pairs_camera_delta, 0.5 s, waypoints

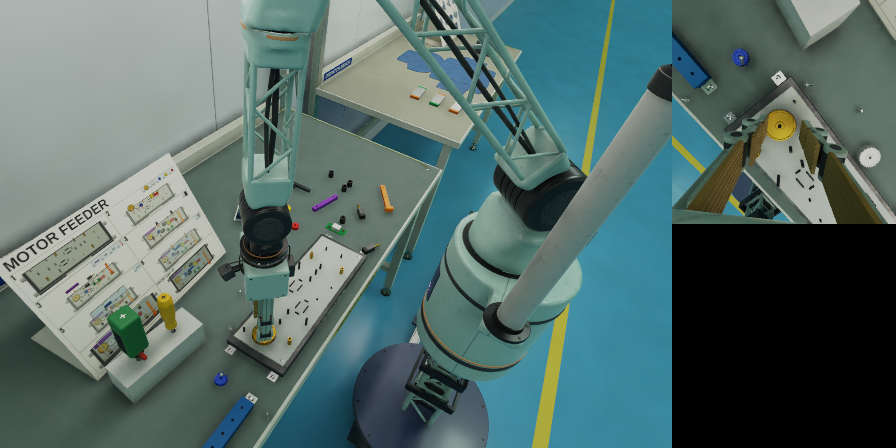R -169 224 956, -13 72 68, -25 -69 68, 52. Base. Camera 1705, 13 -72 -68

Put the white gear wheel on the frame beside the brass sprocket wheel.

position x=-2 y=-118 z=+137 rotation rx=-3.9 ry=+20.3 rz=+19.3 | base forward=+0 left=+0 turn_left=+0.0
